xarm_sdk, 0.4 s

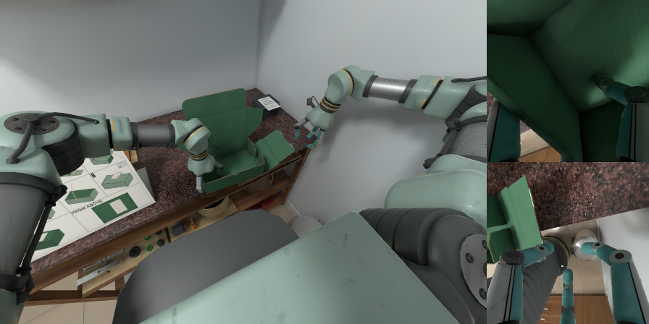R 432 -466 928, 10 16 -98, -62 -76 -19, 51, tips 0 -34 147, 28 16 146, -29 17 146. L 472 -39 838, 1 4 -100, 0 -100 -4, 76, tips 0 52 146, 36 -22 146, -36 -23 146. Base. Head -24 51. Camera 92 -34 1391, 57 -25 -78, -41 -91 0
right.set_servo_cartesian([431.8, -465.9, 927.6, -169.2, 1.4, -38.7])
right.set_gripper_position(304)
right.move_thumb(0.0, -33.6, 146.7)
right.move_index(28.5, 16.3, 146.3)
right.move_middle(-29.2, 17.0, 146.1)
left.set_servo_cartesian([472.1, -39.3, 838.0, -177.8, -0.3, -0.1])
left.set_gripper_position(453)
left.move_thumb(0.0, 52.4, 145.9)
left.move_index(36.1, -21.7, 145.8)
left.move_middle(-36.5, -23.0, 146.0)
base.move(0.0, 0.0, 0.0)
head.move(-24.2, 51.5)

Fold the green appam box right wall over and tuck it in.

right.set_servo_cartesian([426.5, -485.7, 919.8, -166.9, -0.2, -25.2])
right.move_thumb(0.0, -33.7, 146.7)
right.move_index(28.5, 16.8, 145.9)
right.move_middle(-29.3, 17.1, 146.1)
left.set_servo_cartesian([471.5, -36.0, 830.0, -175.9, 0.0, -0.1])
left.set_gripper_position(363)
left.move_thumb(0.0, 44.3, 146.1)
left.move_index(36.1, -20.1, 146.1)
left.move_middle(-35.6, -20.1, 146.3)
